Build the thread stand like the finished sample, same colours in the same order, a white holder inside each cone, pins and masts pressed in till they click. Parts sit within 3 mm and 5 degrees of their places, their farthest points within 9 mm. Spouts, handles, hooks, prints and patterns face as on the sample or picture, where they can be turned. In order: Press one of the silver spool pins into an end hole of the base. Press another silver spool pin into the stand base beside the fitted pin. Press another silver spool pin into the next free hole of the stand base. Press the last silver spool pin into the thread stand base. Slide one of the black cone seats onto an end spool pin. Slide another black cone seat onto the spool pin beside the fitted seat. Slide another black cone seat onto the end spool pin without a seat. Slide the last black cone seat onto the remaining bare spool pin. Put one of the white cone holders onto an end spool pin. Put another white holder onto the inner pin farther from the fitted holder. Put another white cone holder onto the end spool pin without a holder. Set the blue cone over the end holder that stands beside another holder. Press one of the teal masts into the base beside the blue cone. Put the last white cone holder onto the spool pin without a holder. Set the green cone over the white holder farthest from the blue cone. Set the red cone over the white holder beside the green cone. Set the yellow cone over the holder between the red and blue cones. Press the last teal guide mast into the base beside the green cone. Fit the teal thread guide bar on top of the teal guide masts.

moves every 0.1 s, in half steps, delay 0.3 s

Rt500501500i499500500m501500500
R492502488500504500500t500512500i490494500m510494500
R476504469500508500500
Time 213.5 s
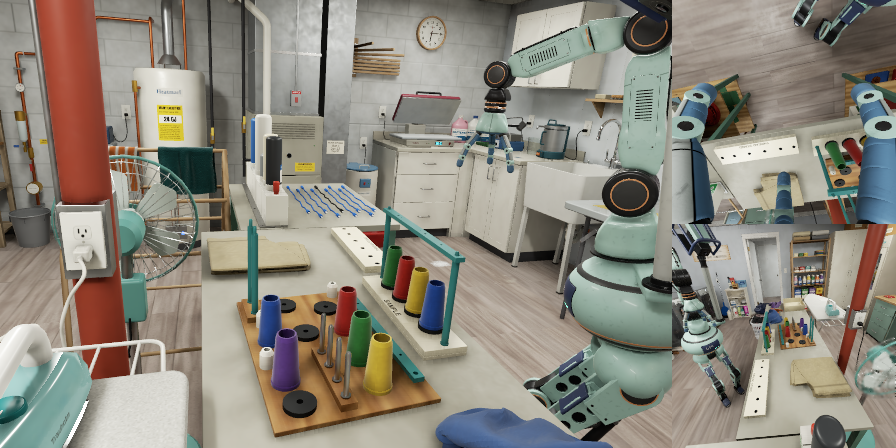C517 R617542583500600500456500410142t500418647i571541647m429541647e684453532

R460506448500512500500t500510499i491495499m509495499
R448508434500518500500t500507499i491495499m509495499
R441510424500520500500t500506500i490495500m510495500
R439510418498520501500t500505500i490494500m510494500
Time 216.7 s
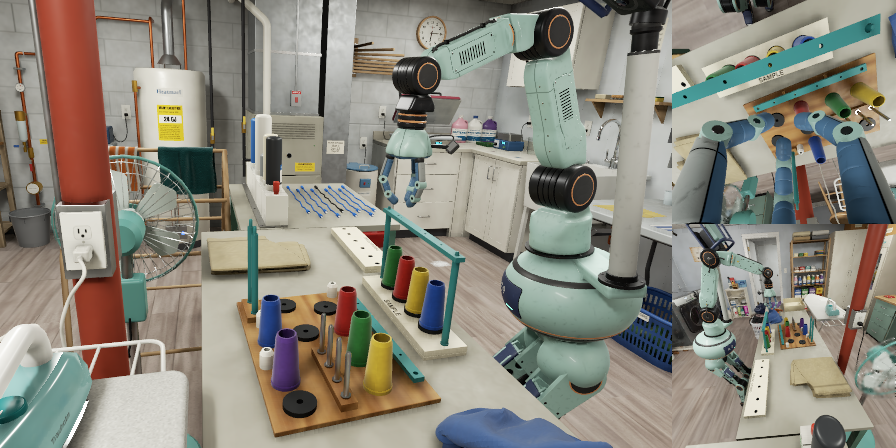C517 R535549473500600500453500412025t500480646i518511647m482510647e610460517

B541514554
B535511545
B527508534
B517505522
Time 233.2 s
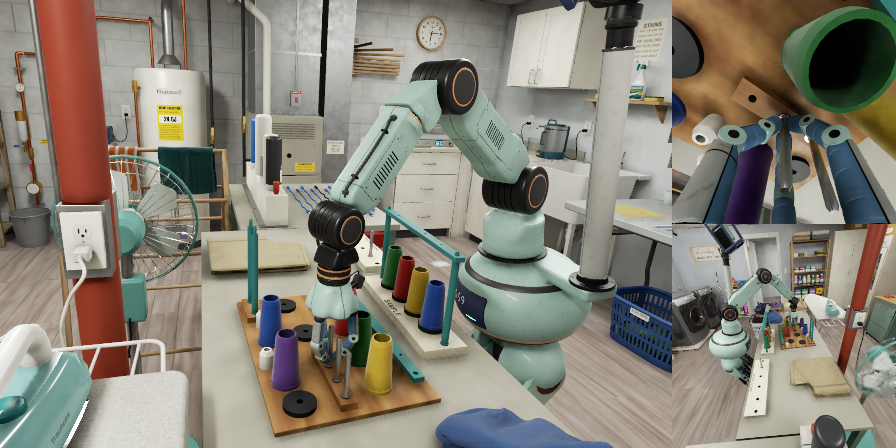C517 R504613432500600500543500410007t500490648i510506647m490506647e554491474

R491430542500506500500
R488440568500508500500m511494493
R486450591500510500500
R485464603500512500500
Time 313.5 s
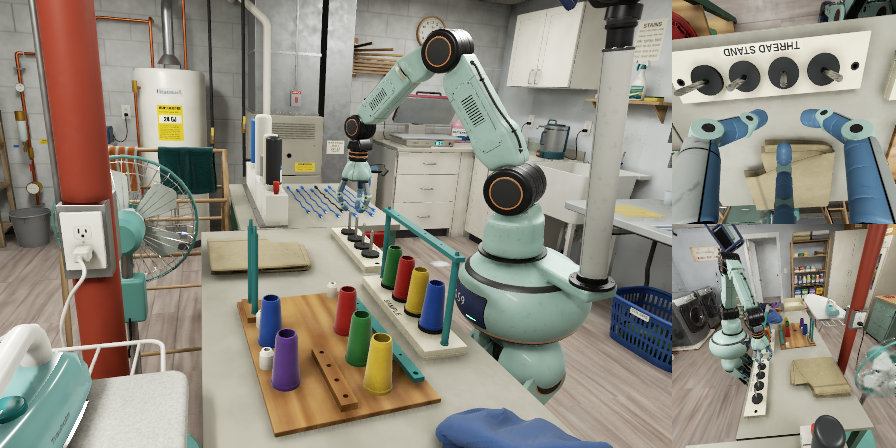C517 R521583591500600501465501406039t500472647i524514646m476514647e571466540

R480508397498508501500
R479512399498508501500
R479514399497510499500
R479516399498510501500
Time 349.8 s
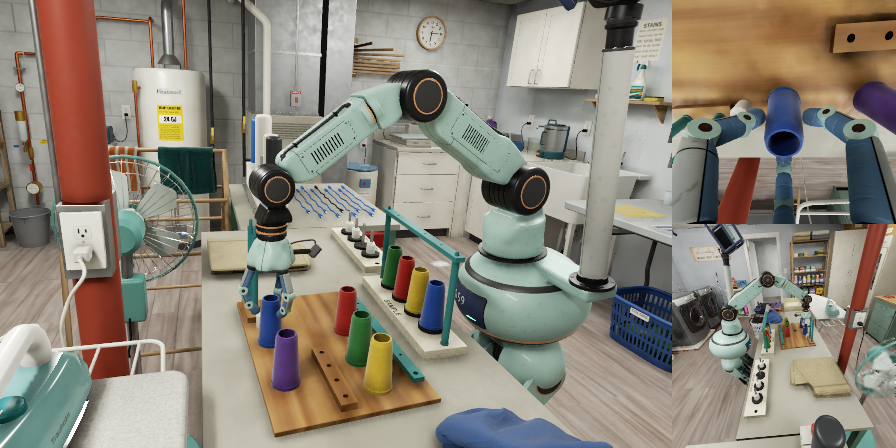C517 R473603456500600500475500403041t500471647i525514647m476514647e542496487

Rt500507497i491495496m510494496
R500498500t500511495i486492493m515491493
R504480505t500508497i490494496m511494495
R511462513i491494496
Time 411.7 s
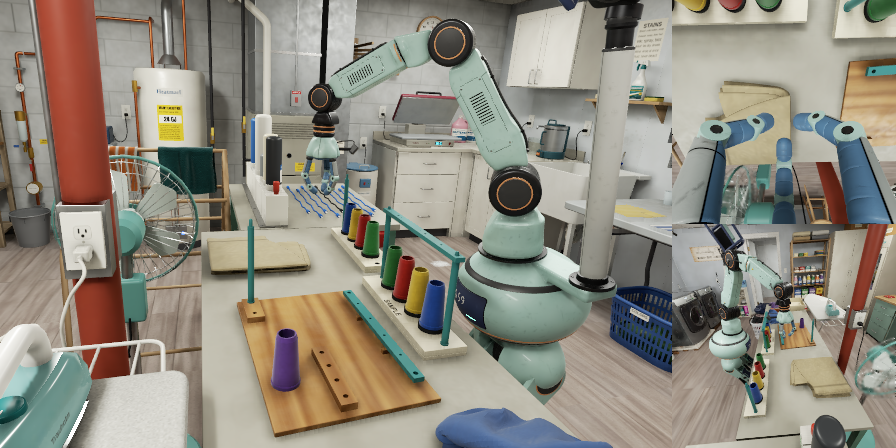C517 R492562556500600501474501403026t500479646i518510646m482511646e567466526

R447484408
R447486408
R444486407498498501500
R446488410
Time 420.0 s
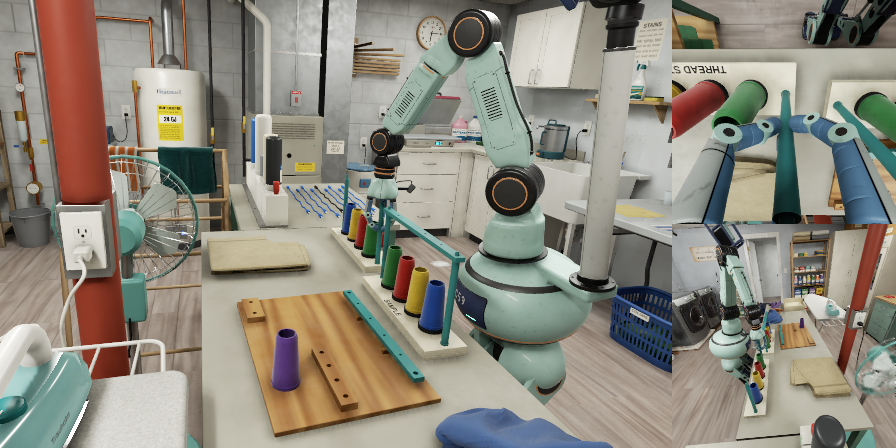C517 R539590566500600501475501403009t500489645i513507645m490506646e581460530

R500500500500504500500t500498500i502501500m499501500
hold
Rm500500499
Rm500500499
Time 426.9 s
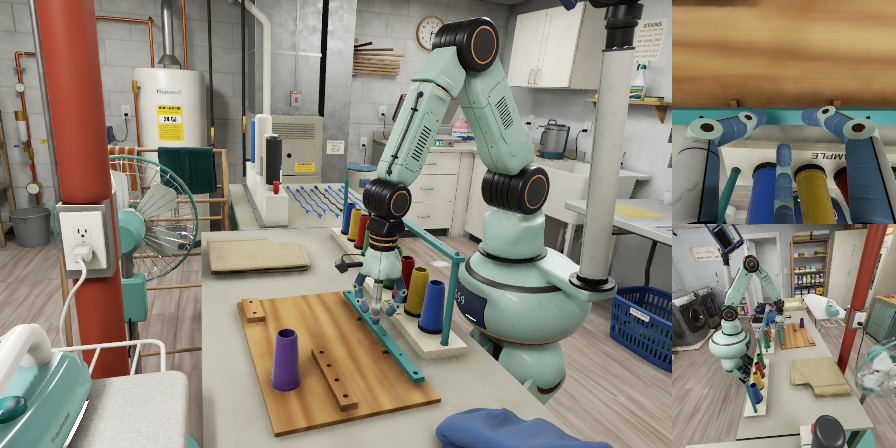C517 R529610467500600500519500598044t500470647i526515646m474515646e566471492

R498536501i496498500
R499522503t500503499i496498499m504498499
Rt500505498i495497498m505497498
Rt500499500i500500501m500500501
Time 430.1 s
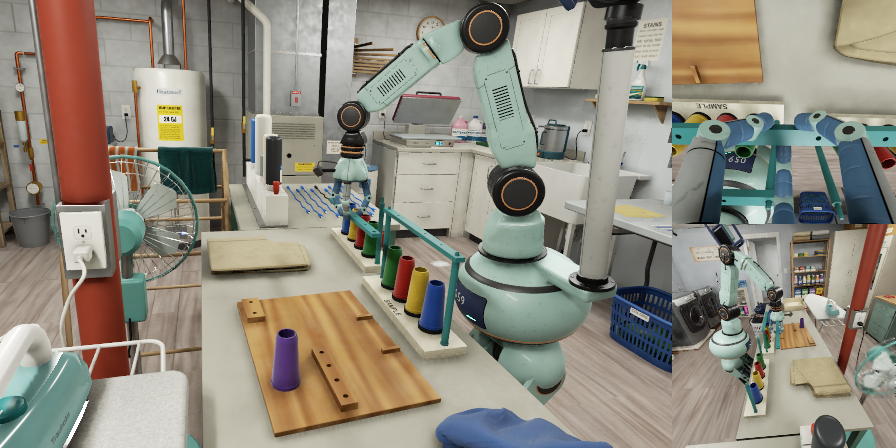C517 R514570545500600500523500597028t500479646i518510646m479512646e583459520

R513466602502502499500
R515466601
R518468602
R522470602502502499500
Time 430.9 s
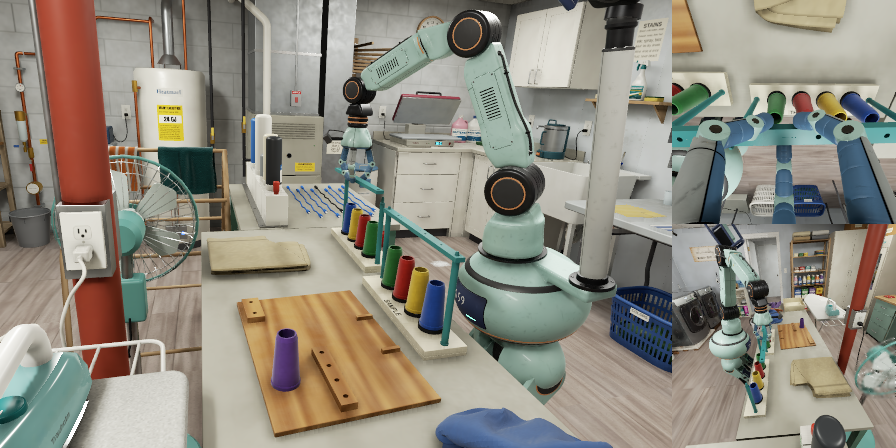C517 R520556588500600500524500597028t500479646i518509646m479512646e581460533

R520512555
R513522532
R505516511
hold
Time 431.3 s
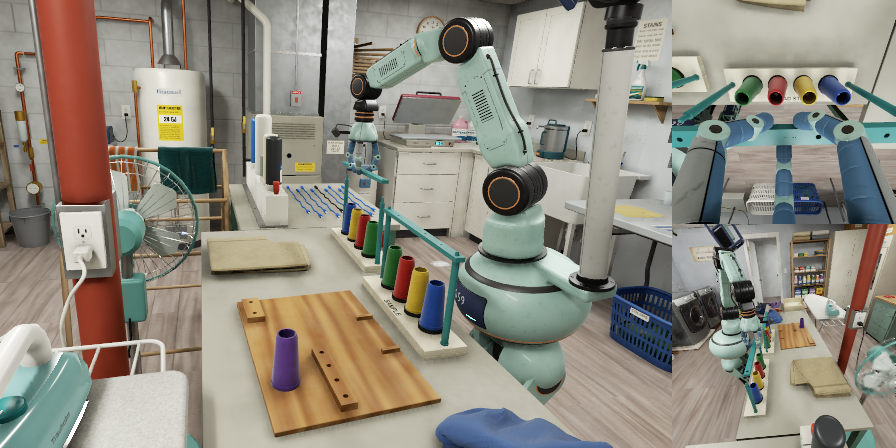C517 R526556605500600499525501597028t500479646i518509646m479512646e579463542

R500500500
hold
hold
hold
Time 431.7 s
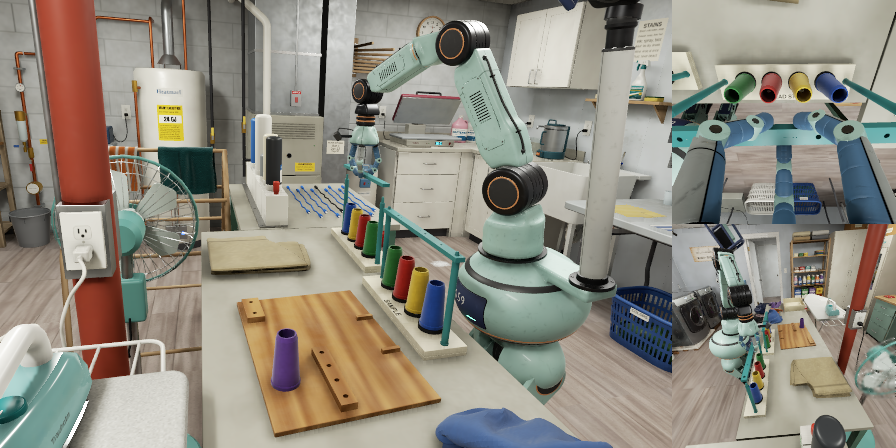C517 R527558606500600500525500597028t500479646i518509646m479512646e578464543

R500510500503500501500
R500520500
R500524500503502501500
R500524500
R498518501
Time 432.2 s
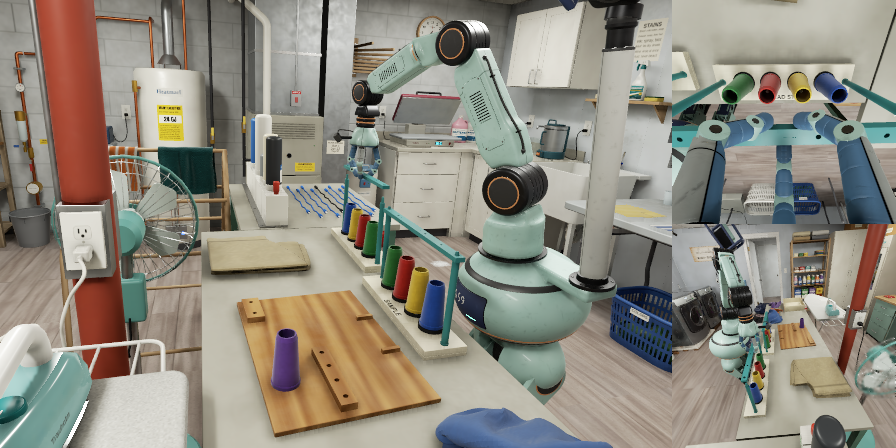C517 R527560607500600501525499597028t500479646i518509646m479512646e578464543

R500514500i497501499
R500512500
R500510500m505496498
R500506500
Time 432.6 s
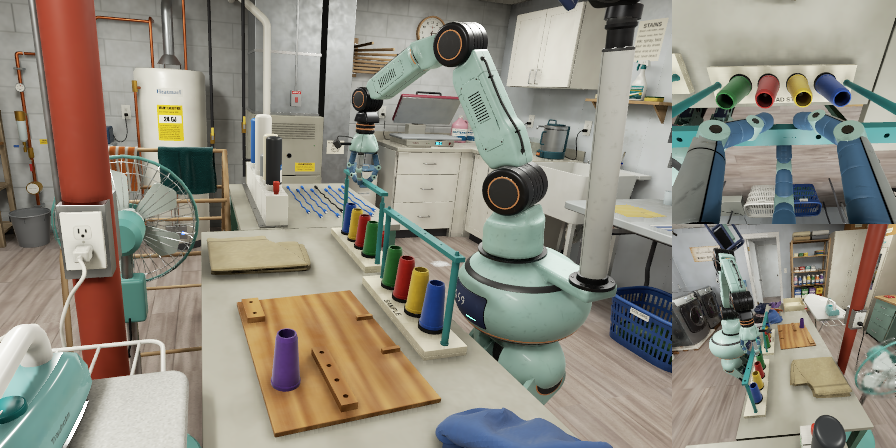C517 R526565607499600502526498597028t500479646i518510646m479512646e577465544

hold
hold
R500508500
R500516500m504497498
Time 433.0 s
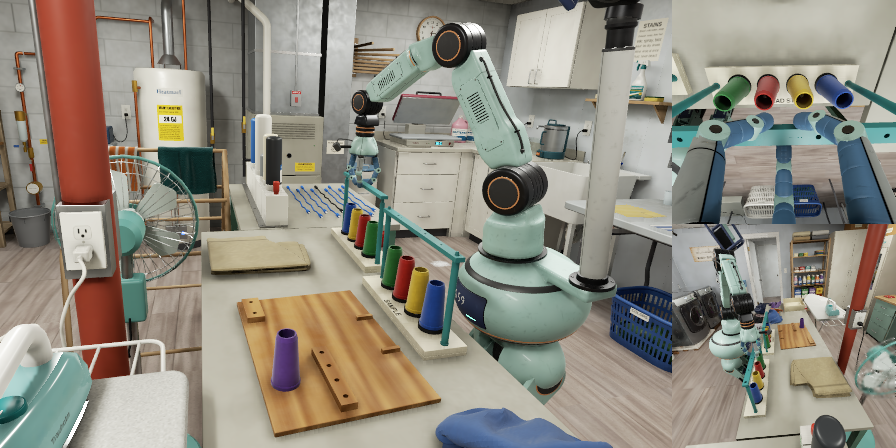C517 R526566607499600502526498597028t500479646i518510645m479512646e576465544

R500512500500502500500t500501500i499500500m501499500
R499504498500504500500t500499500i501501500m499501500
R499502498500504500500t500496500i503502500m497502500
R500502500t500495500i504503500m497502500
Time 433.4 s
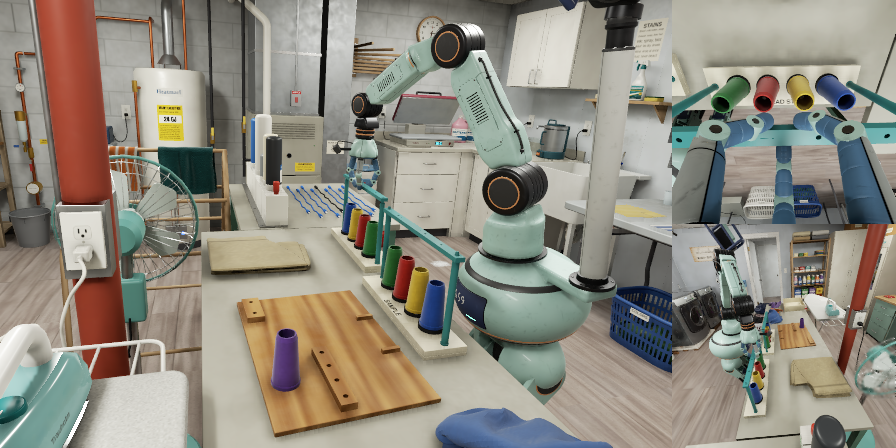C517 R526568607499600502527498596027t500479645i518509645m479512646e576465545

hold
Rt500498501i503502501
R500496500t500496501i504503501m498501500
R501476502
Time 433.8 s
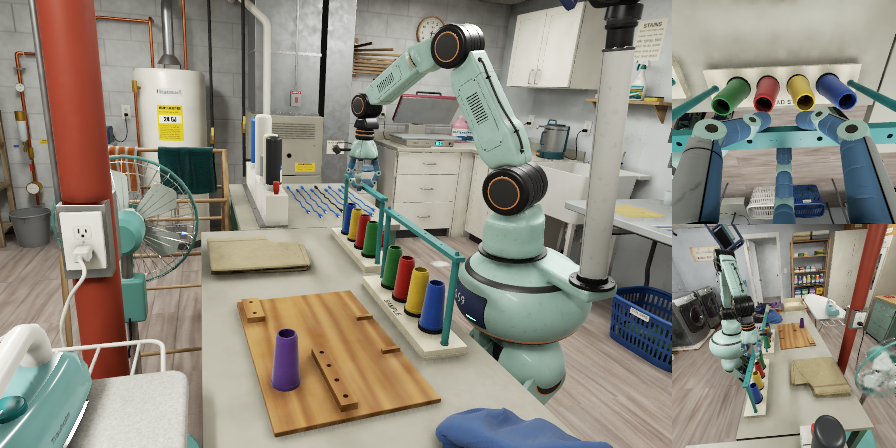C517 R526569607499600502528498596036t500475646i521512645m476514647e576466545

R499454507t500505501i496498501m506497500
R495450527t500512500i490495500m511494500
R488458550500498500500t500513500i490494500m511494500
R483470572t500511500i489494500m511493500
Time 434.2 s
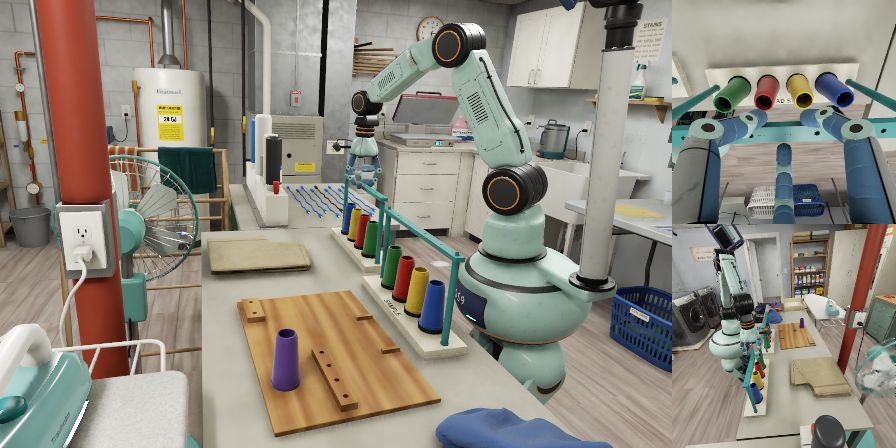C517 R526562608499600502528498596035t500475647i522513647m477513647e577465544

R482482582497498499500t500504499i496497498m504497498
R481490586497498499500t500504500i496498500m504497500
R480498587500498500500t500503498i497498498m504498498
R482510584500496500500t500505498i495497498m506497498
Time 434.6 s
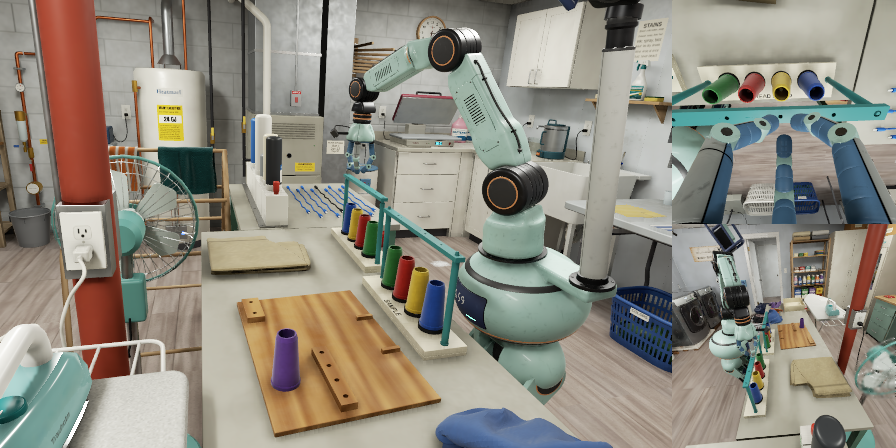C517 R523556621500600501527499596011t500487647i512507647m488507647e573470553

R484522574t500501499i499499499m501499499
R490534549t500503499i497498498m503498498
R496540524500500500500t500498502i501501502m498501502
R499530507t500499500i499500500m501499500
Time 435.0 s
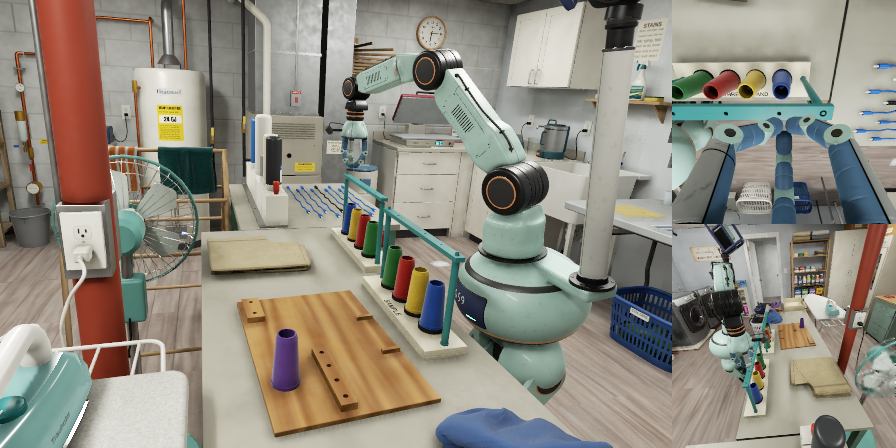C517 R519558639500600500525500597003t500491645i509505645m492505645e568482568

R498520501t500501499i497499499m503498499
R498518501t500499501i501500501m499501501
R500516500i502501502
R500518500
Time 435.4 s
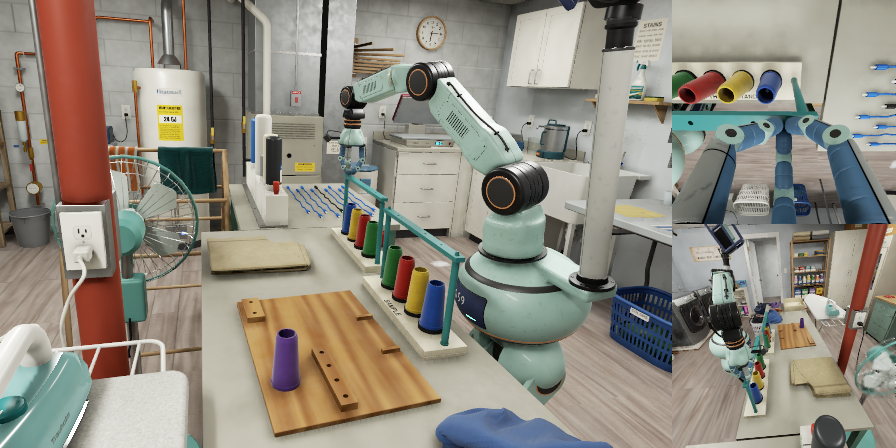C517 R518565643500600500525500597002t500490645i508505645m493504645e566486571

R500518500
R500518500t500498501m498501501
hold
Rt500497502
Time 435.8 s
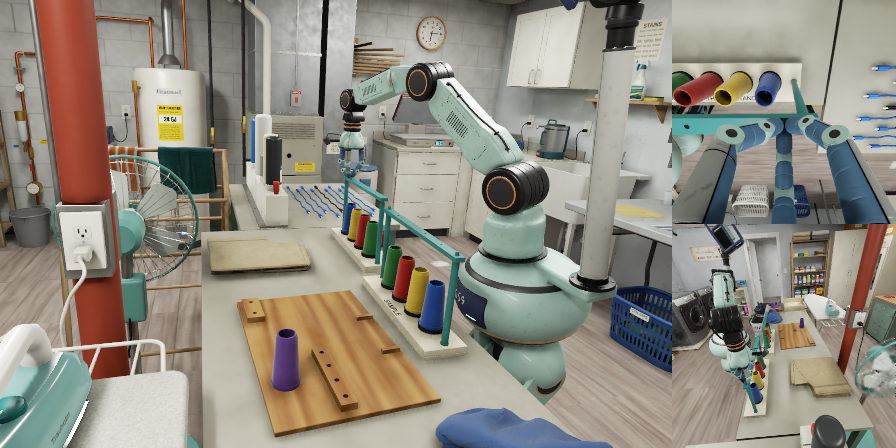C517 R518566642500600500525500597003t500491646i509505646m492505646e566486572

Rm497501502
R500514500
R500496500t500496502i502500501
R501474497m496501502
R504458485i501500501m498501501
R510458464t500501500i499500500m501500500
R517466439t500502499m501500499
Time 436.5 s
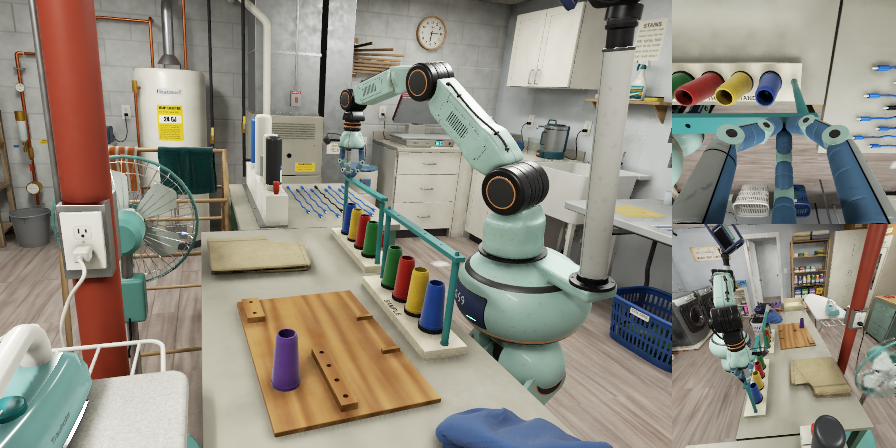C517 R518564642500600500525500597008t500488647i510505647m489506647e566486571

R522474416m501499499
R525482404
R528490400
R529494398
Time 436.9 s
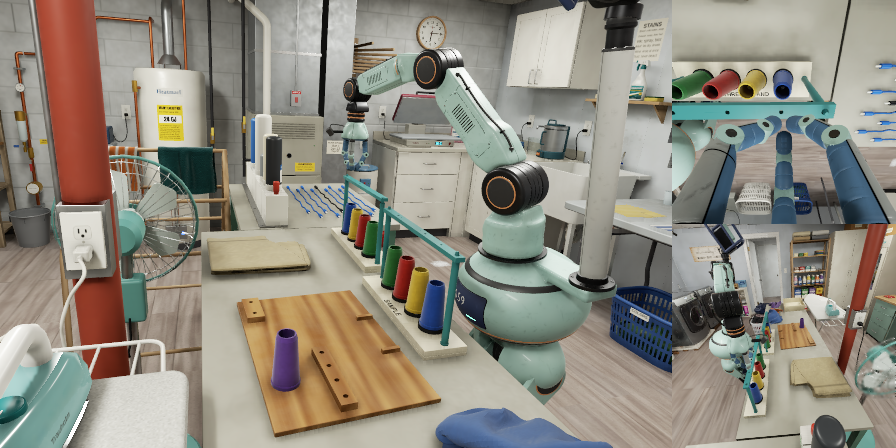C517 R523556627500600500525500597006t500489647i510505647m490506647e571475560

R528496396
R527500399
R528502400
R529504398
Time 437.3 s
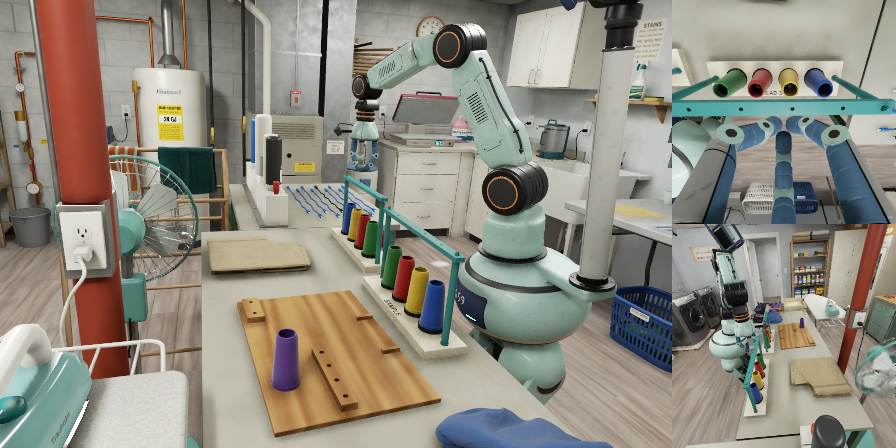C517 R528555607500600501525499597006t500489647i509505647m490505647e580463542

R528508400
R524516411
R520524422
R513530452
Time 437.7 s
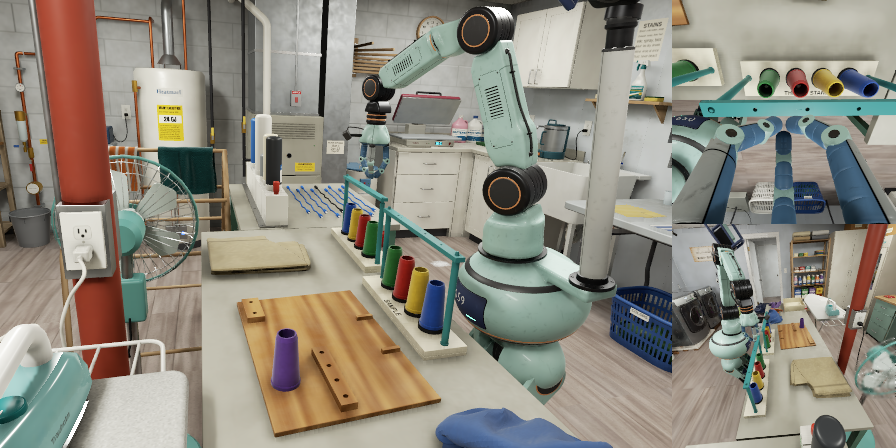C517 R535556585500600501525499597006t500489647i509505647m490505647e589457527

R508534474
R502532490
R501526497
R500522500
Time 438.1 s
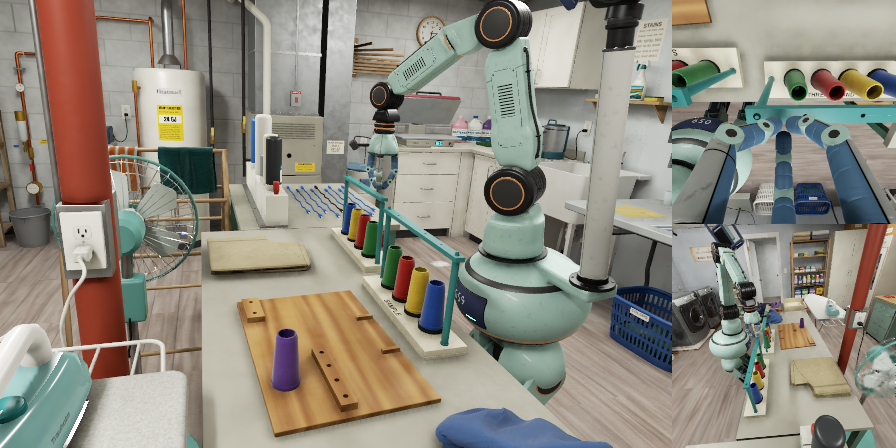C517 R538563573500600500525500597006t500489647i509505647m490505647e594455522

R500524500i501500500
R500518500
R501514502t500498501m501500500
hold
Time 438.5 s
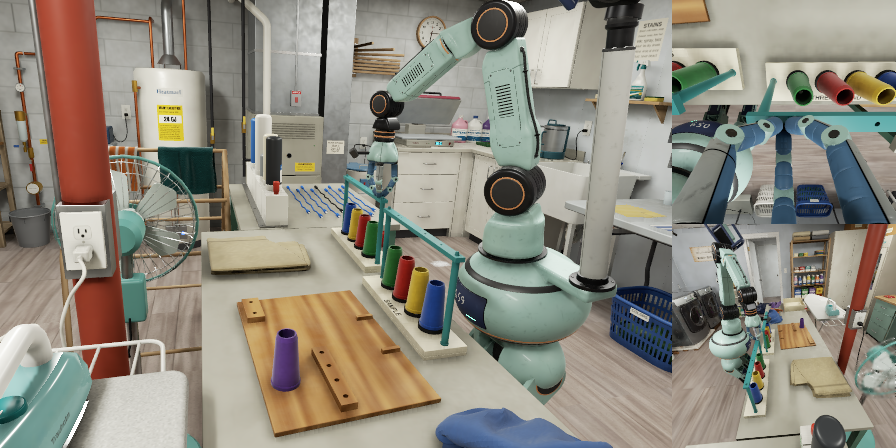C517 R538566573500600500525500597005t500490646i508505646m490505647e592456523

Ri503501502
R501508502t500497502
R501484502
R502454499t500490502i510505502m495504499
R508428494t500483500i516509500m486509499
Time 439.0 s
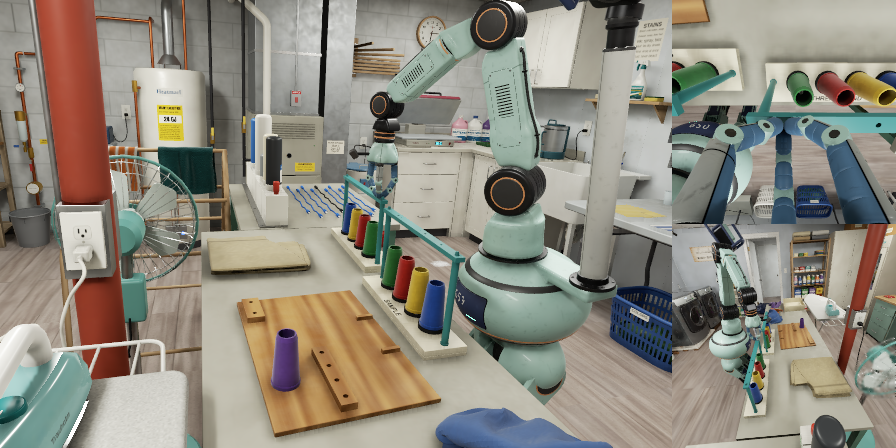C517 R538566573500600500525500597005t500489646i509505646m490505647e592456523

R516418488i513508499m486508500
R518428487t500492499
R514450491i503502500
R505474497
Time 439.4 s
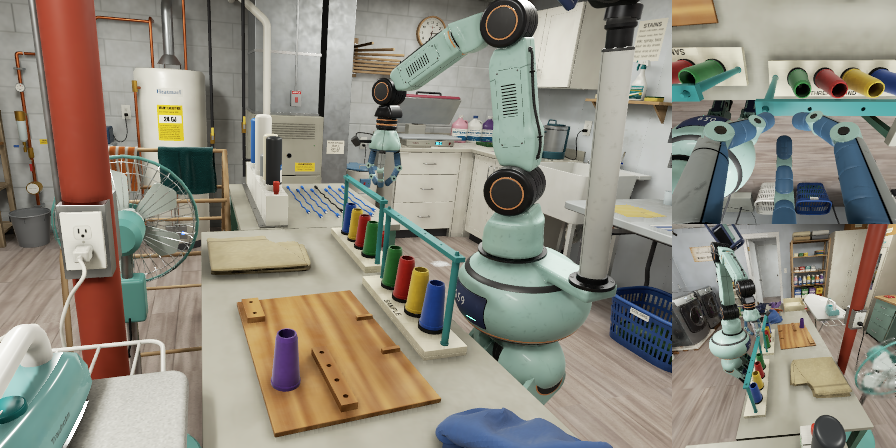C517 R540550571500600500525500597036t500473647i523513646m478513646e599454517

hold
R500500500
hold
hold
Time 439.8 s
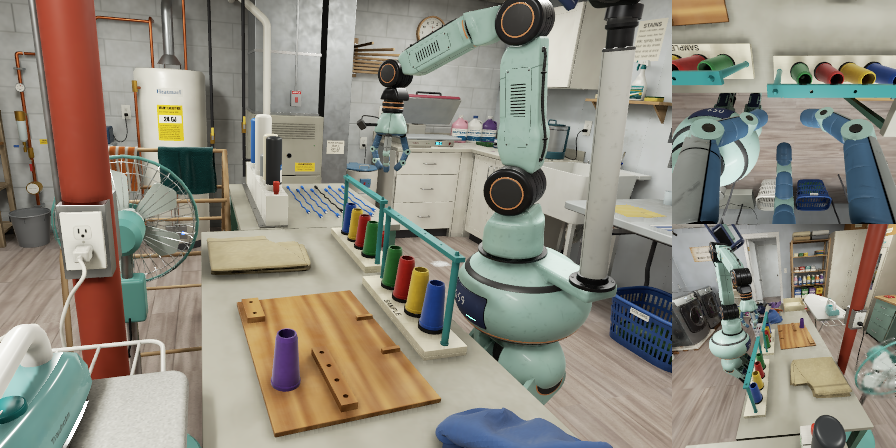C517 R542545570500600500525500597040t500472646i524514647m476514647e603454514

hold
hold
hold
hold
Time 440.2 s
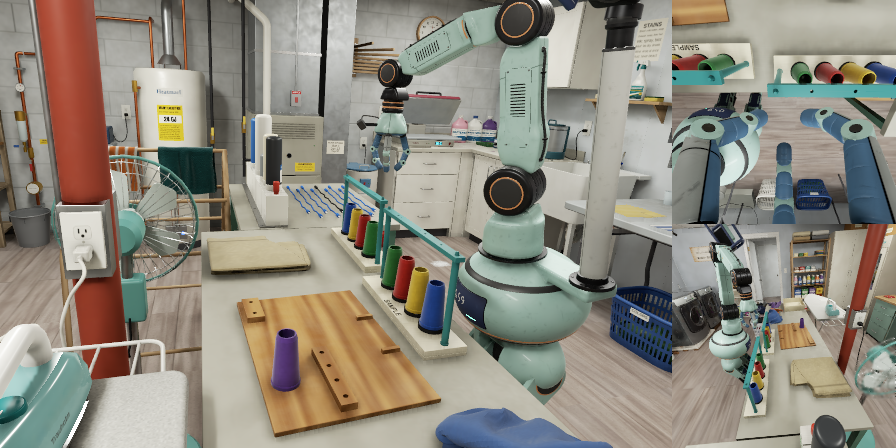C517 R542545570500600500525500597040t500472646i525514647m476514647e603454514

hold
hold
hold
hold
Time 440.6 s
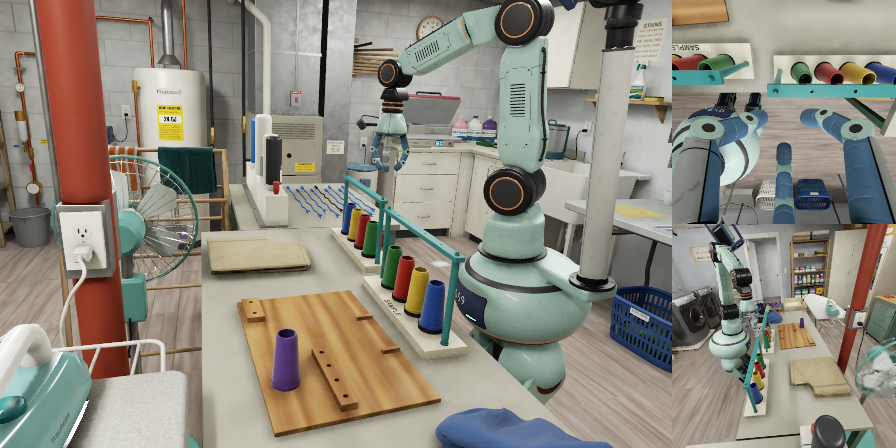C517 R542546570500600500525500597040t500472646i525514647m476514647e603454515

done
